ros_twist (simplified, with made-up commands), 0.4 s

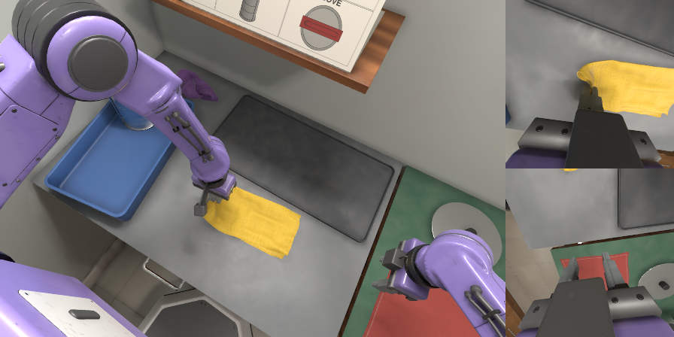R 455 -288 152, -1 8 -100, 100 9 0, 46. L 429 133 50, 0 -3 -100, 15 -99 3, 2. Base. Camera 219 -79 798, 40 22 -89, 55 -84 4

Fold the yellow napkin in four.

right_twist: {linear: {x: 0.000, y: 0.000, z: 0.000}, angular: {x: 0.00, y: 0.00, z: 0.00}}
right_gripper: {position: 0.046}
left_twist: {linear: {x: 0.007, y: -0.045, z: 0.063}, angular: {x: 0.13, y: 0.01, z: 0.00}}
left_gripper: {position: 0.000}
cmd_vel: {linear: {x: 0.000, y: 0.000}, angular: {z: 0.000}}
